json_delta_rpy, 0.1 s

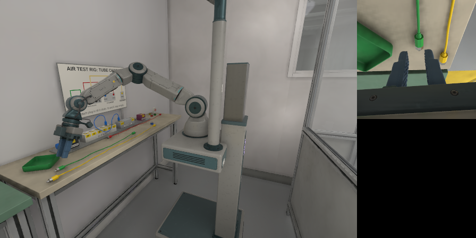R 482 497 62, 0 43 -90, -100 -7 -3, 23. Base. Camera -229 847 376, 42 -87 -25, -90 -43 -1

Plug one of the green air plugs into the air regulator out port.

{"arm": {"position": {"x": -0.2, "y": 0.9, "z": -0.8}, "rotation": {"roll": 0.1, "pitch": 0.1, "yaw": 0.0}}}
